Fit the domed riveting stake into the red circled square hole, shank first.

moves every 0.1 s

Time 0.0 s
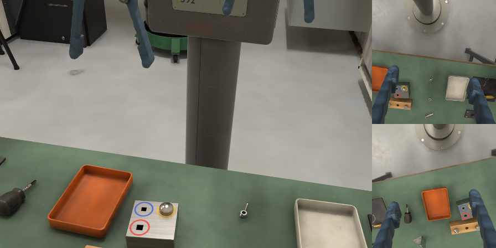C536 R471576402500600500597500476124e396521440 L539557407500600500597500476124e618514388

R500500500500500500460
R503504494499500500460
R508511485498500501460
R515521472496500501500
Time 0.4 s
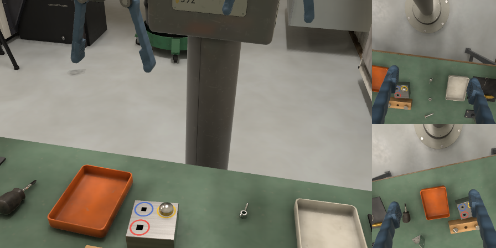C536 R472578399500600499597500476115e397521439 L539557408500600500597500476124e618514388

R522529461494501502460
R526535453492501502460
R528538450491501502460
R528538449491500502460
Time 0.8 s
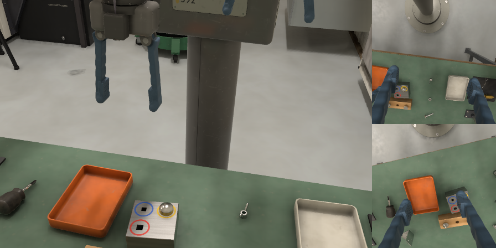C536 R480590384497600491597501475073e406526428 L539557407500600500597500476124e618514388

R528537449491500502460
R528538449491501502475
R528538449490501501500
R526540453491501501500e532529478
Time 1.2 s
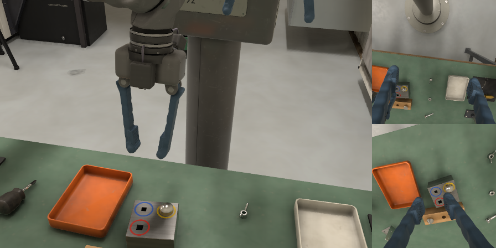C536 R490603367494598482597501474036e418532418 L539557407500600500597500476124e618514388

R523541458492500501500
R517540469494500501500
R511535480
R505524490497500500500
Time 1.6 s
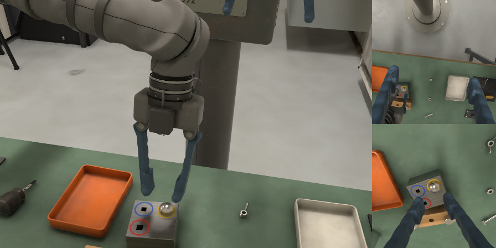C536 R495616356493597477596501474036e428541413 L539557407500600500597500476124e618514388

R502513496
hold
hold
hold
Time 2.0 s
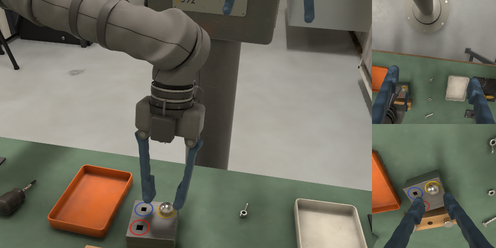C536 R496618356493597475596500474036e428544413 L539557407500600500597500476124e618514388

R500506500
R501511500
R501517500
R501518500
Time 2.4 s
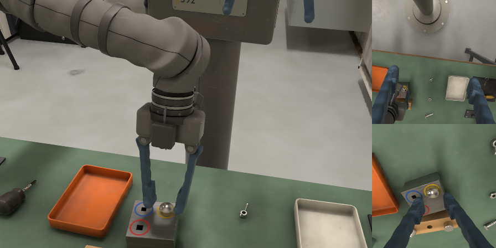C536 R496622356493597475597500474036e428545413 L539557407500600500597500476124e618514388

R500516500
R499512500
hold
R500503500
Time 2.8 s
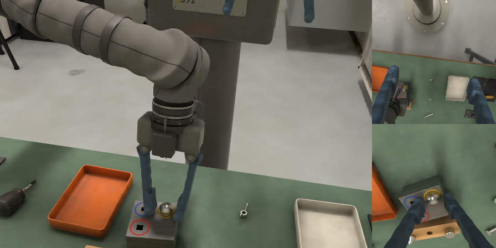C536 R496625356493597475596500474036e429548412 L539557408500600500597500476124e618514388

R500502500500500500465
hold
hold
hold
hold
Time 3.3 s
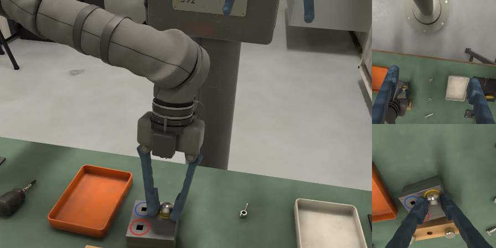C536 R496625356493597475596500474023e429548412 L539557408500600500597500476124e618514388

hold
R500501500
R500497500
R500492500
R500485500
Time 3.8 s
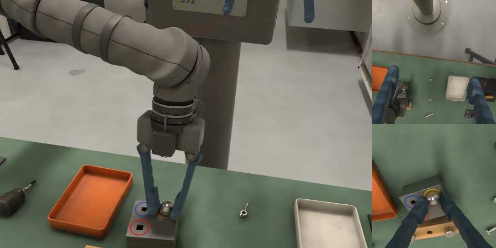C536 R496624356493597475596500474023e429547412 L539557407500600500597500476124e618514388

R500480500
R500479500e498491501
R500480500
R500484500
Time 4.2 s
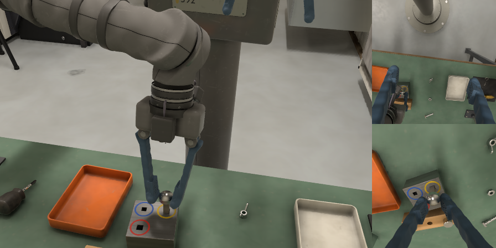C536 R496617356493597475596500474023e428544413 L539557407500600500597500476124e618514388

R500487500
R498491499
R495493496
R490495492
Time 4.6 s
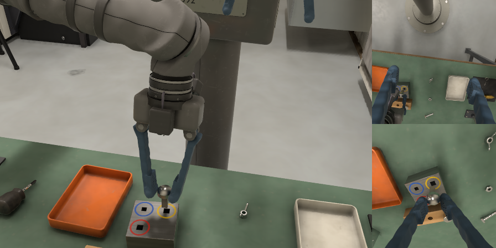C536 R495614355493597475596500474023e428542413 L539557407500600500597500476124e618514388

R486496488
R482498485
R480500483
R481503483
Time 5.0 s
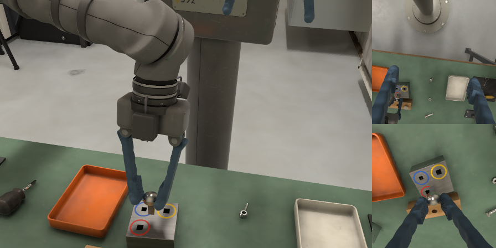C536 R489614350493597476596500474023e426541414 L539557407500600500597500476124e618514388

R483506485499500500500
R489508490
R494508495
R498506498
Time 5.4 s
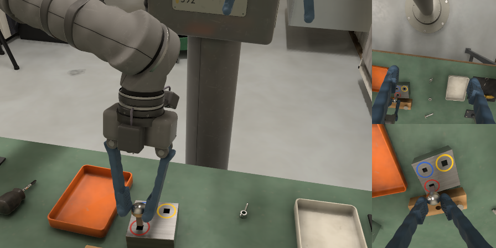C536 R485616347493597475596500474023e424543414 L539557407500600500597500476124e618514388

hold
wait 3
R499501500500501500500
R499502500
R499503500
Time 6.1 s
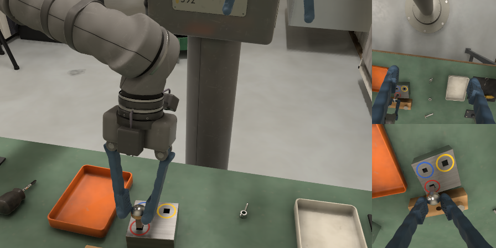C536 R485617347493597475596500473023e424543414 L539557407500600500597500476124e618514388

R500504500501501500500
R500505500
R500505500
R500506500
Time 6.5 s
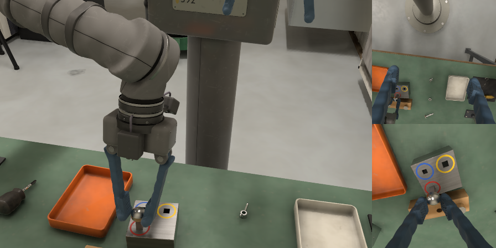C536 R485618347493597476596500472023e425544414 L539557407500600500597500476124e618514388

R500507500
R500507500
R500507500
R500507500
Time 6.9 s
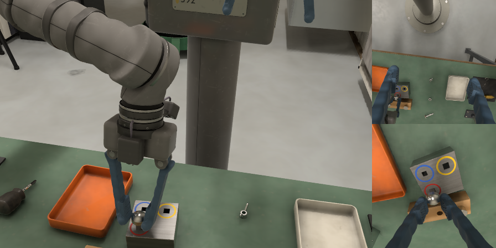C536 R485621347493597476596500472023e425546414 L539557407500600500597500476124e618514388

R500507500
R500507500
R500507500
R500507500
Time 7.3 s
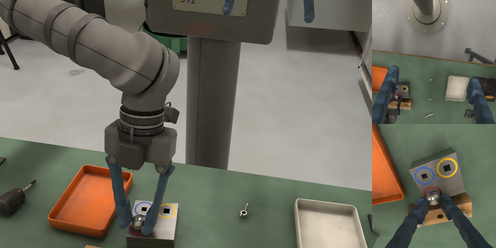C536 R485623347493597476596500472023e425547414 L539557407500600500597500476124e618514388

R500507500
R500506500
R500505500
R500503500
